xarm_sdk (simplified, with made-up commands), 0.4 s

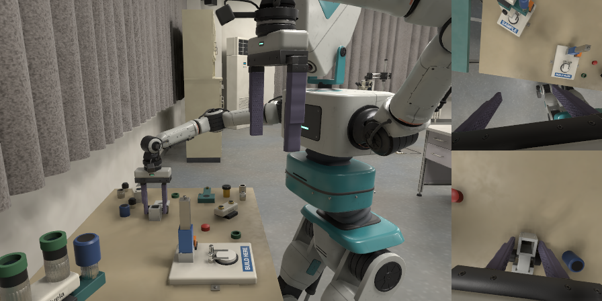R 557 -333 776, 0 0 -100, 96 -29 0, 60. L 400 331 1180, 0 0 -100, 0 -100 0, 128. Base. Camera 641 820 1284, -30 -93 -24, -95 30 0
right.set_servo_cartesian([557.4, -333.3, 776.0, -179.9, 0.2, 73.0])
right.set_gripper_position(396)
left.set_servo_cartesian([400.0, 330.6, 1179.9, 180.0, 0.0, 0.1])
left.set_gripper_position(850)
base.move(0.0, 0.0, 0.0)

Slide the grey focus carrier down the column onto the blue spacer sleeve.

right.set_servo_cartesian([557.6, -333.1, 776.3, -180.0, 0.2, 73.0])
right.set_gripper_position(131)
left.set_servo_cartesian([399.9, 330.6, 1180.2, 180.0, 0.0, 0.1])
base.move(-0.1, 0.0, 0.0)
